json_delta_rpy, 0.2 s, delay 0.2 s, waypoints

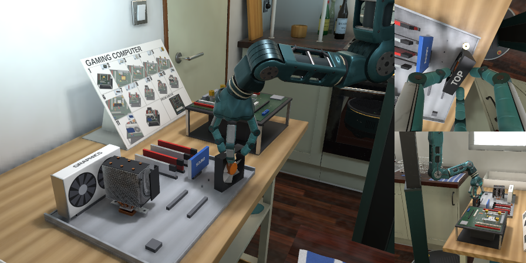R 343 14 102, 0 0 -100, -74 67 0, 44, tips 0 -31 152, 26 15 152, -26 15 152. Base. Camera 431 759 488, 0 -91 -41, -100 0 0

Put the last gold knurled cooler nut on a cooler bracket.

{"arm": {"position": {"x": 0.2, "y": -0.3, "z": 0.2}, "rotation": {"roll": 0.3, "pitch": -0.3, "yaw": 0.1}, "grip": 0.29, "thumb": {"thumb_x": 0.0, "thumb_y": 2.5, "thumb_z": 0.0}, "index": {"index_x": -2.0, "index_y": -0.8, "index_z": 0.0}, "middle": {"middle_x": 1.9, "middle_y": -1.1, "middle_z": 0.0}}, "base": {"forward": 0.1, "left": 0.0, "turn_left": 0.0}}
